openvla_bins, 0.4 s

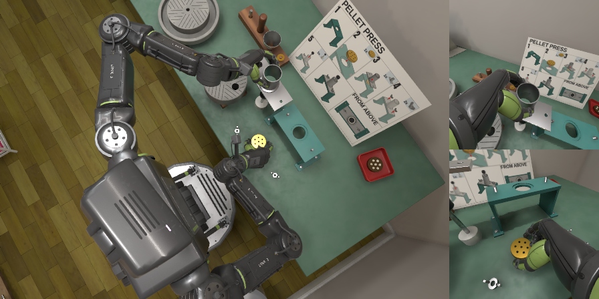R 126 -26 1105, 9 -48 87, 99 14 -2, 39, tips 15 10 125, 15 84 126, 6 44 74, -10 40 66, -22 39 60. L 139 -227 914, 65 37 66, -38 91 -12, 48, tips 14 -16 124, 23 -79 125, 6 -79 125, -11 -43 56, -22 -42 51. Base. Camera 1106, 0 -14 -99

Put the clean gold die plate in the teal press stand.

128 128 129 128 128 128 112 128 129 128 128 127 128 128 128 128 128 128 128 128 128 128 128 128 128 128 128 128 88 128 128 128 128 128 128 128 128 128 128 128 128 128 128 128 128 128 128
